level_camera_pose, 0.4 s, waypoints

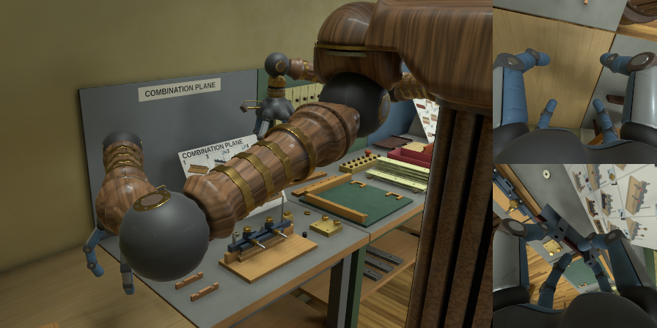R 101 456 1460, 0 100 0, 54 0 84, 110, tips 0 -63 179, 21 0 168, 0 67 179, -21 0 168. L -251 558 865, 0 100 0, 99 0 13, 129, tips 0 74 179, 74 0 178, 0 -74 179, -74 0 179. Base. Camera 728, 0 33 94, 100 -1 0
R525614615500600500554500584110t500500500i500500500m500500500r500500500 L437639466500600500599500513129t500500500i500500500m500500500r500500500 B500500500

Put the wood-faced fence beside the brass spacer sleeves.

R526609607500600499528501596094t500538488i494500497m500445480r506500497 L437639466500600500599500513130r499500500
